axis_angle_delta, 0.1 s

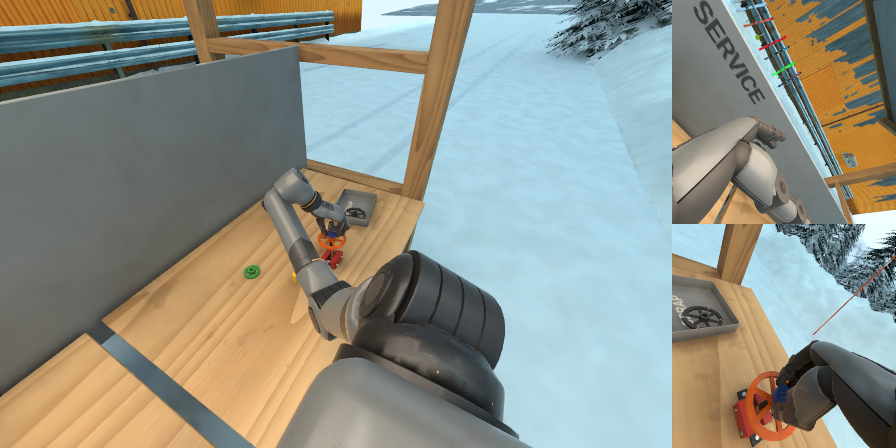R 397 -616 142, 1 0 -100, -81 -58 -1, 20, tips 14 27 123, 25 63 124, 6 64 124, -14 43 56. L 533 321 628, 31 -95 10, -92 -27 30, 96, tips 17 13 122, 29 -106 123, 6 -107 125, -18 -107 121. Base. Head -62 41. Camera 91 -73 706, 36 -67 -65, -88 -47 0

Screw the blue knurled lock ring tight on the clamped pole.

right position: -0.2 -0.1 -0.1; rotation: 0.01 0.02 -1.00 27.5; gripper: 0.5; thumb: 0.4 2.0 -0.5; index: -0.1 -0.7 -0.2; middle: 0.0 -0.7 -0.3; ring: 0.0 0.0 0.0
left position: 0.0 -0.1 0.1; rotation: 0.54 -0.42 -0.73 0.1; thumb: 0.0 0.0 0.0
base: 0.0 0.0 0.0
